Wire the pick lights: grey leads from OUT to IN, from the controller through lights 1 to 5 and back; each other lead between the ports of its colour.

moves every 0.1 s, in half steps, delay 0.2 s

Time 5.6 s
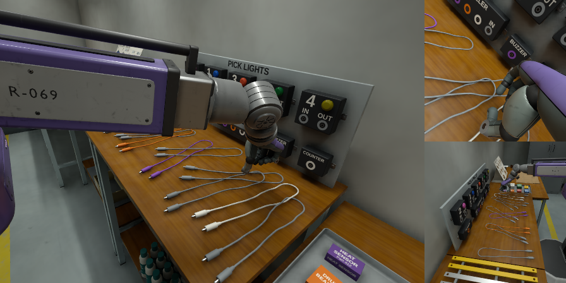C527 R532577368491600503557503582006t517529603i518564604m507536585r491531577l482532569e500523335

hold
hold
B496501500
B484504500
R497496499 B468508500
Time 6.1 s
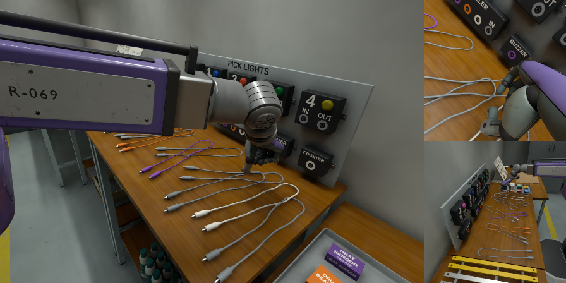C527 R532577368491600502557503582010t517528604i517568606m507537587r491531578l482532570e499523334

B455512501
B450513501
B453513500
B462510500
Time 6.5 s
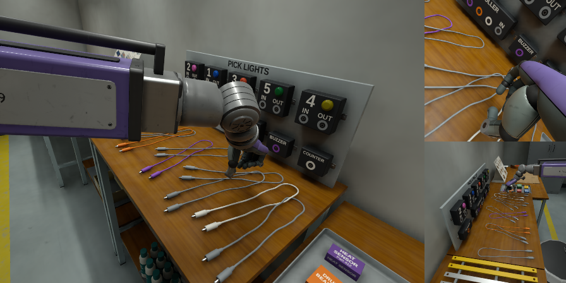C527 R516576360491600503557503582010t517528604i517568606m507537587r491531578l482532570e484523327

B477506500
hold
hold
hold
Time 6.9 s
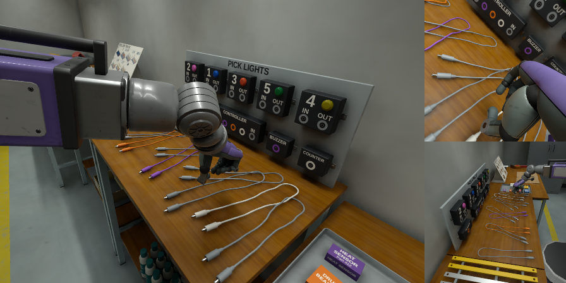C527 R506576355492600503557503582010t517528604i517568606m507537587r491531578l482532570e474523322

hold
hold
R493502522500498500500
R489508544501496502500
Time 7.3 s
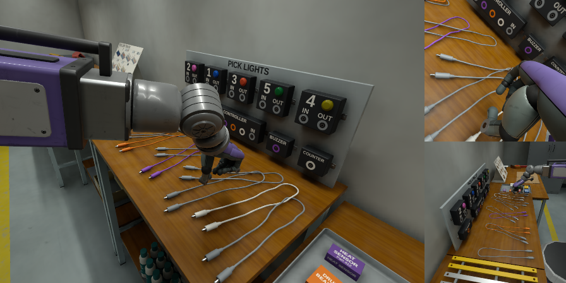C527 R507576355491600503557503582010t517528604i517568606m507537587r491531578l482532570e474523322

R484512562502484506500
R483512564502472511500
R485512563502464513500
R484512562503462515500
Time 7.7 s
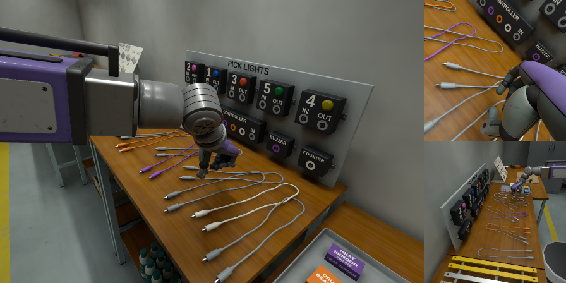C527 R504578365488599502549504587010t517528604i517568606m507537587r491531578l482532570e476525330

R484510559503462515500
R484510559500464514500
R488510557499468513500
R487510552499474510500
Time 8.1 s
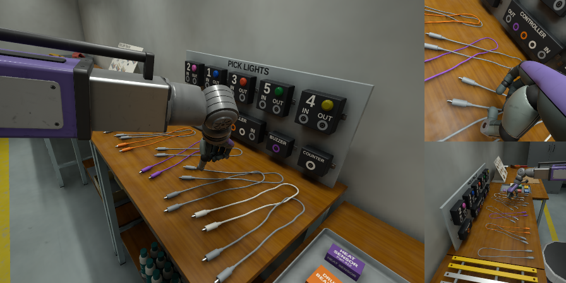C527 R500581377478598498525507597010t517528604i517568606m507537587r491531578l482532570e485527340

R488508547500484507500
R489506537
R493502522
hold
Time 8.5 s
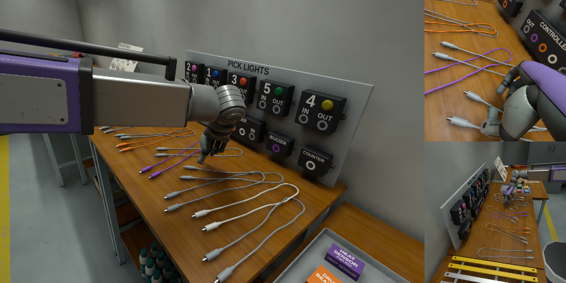C527 R498583387474596494512509599010t517528604i517568606m507537587r491531578l482532570e489529350

hold
hold
R489512502
R477526506
R468538507501502502500
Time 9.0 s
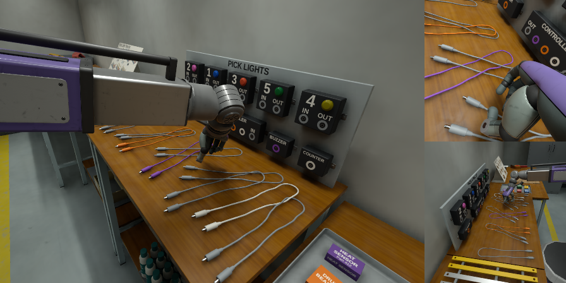C527 R498583388474596495512509599010t517528604i517568606m507537587r491531578l482532570e488530351

R470540506
R477538506
R486534505
R493526500
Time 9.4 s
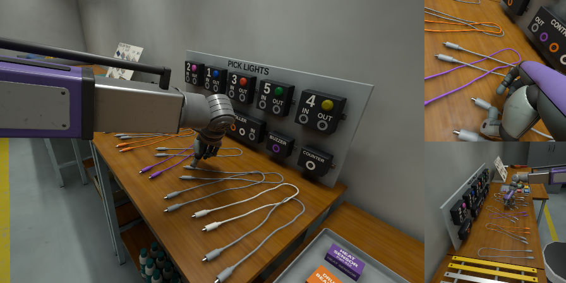C527 R492590389473596495513509599010t517528604i517568606m507537587r491531578l482532570e484536352

R498522497
R499518496
R499516496
R499512496
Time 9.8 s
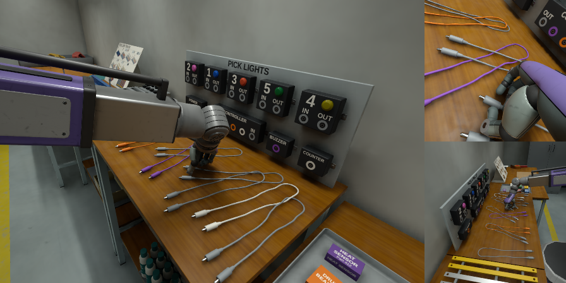C527 R491596390473596495513509599010t517528604i517568605m507537587r491531578l482532570e483540352

Rt500504500i500497501
R498510494t500505500
hold
Ri500497502
